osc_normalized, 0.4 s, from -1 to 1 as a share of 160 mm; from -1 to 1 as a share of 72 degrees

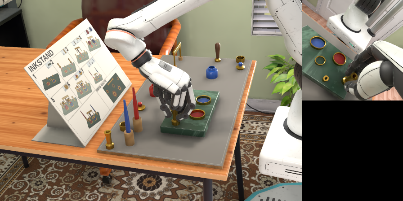R 447 170 821, 0 1 -100, -98 -17 -1, 14, tips 22 48 177, 34 82 179, 9 83 178, -15 60 80, -31 59 73. Camera -6 1199 1513, 40 -77 -50, -91 -41 -8

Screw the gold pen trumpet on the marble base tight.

[-0.006, 0.001, 0.002, -0.003, 0.001, 0.623, 0.68, -0.001, 0.013, 0.000, -0.008, 0.010, -0.006, 0.000, 0.007, 0.001, 0.002, -0.011, 0.038, 0.004, -0.016, 0.049]
